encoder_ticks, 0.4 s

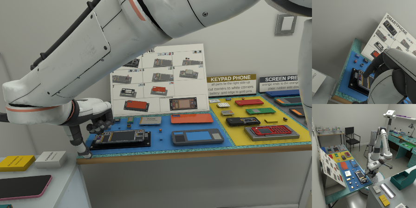R joints -4 12 107 -80 70 84, 640 -140 46, 8 -24 -97, 36 -90 26, 46, tips 21 20 177, 21 114 178, 9 62 105, -14 57 94, -30 56 84. Torso joints 421. Camera 199 216 378, 47 -79 -39, -87 -48 -6
2003,2186,3260,1142,2849,3007,46,21,20,177,21,114,178,9,62,105,-14,57,94,-30,56,84,421

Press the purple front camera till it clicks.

1996,2214,3250,1130,2864,3035,47,22,20,176,22,113,178,9,62,105,-14,57,94,-30,56,84,421
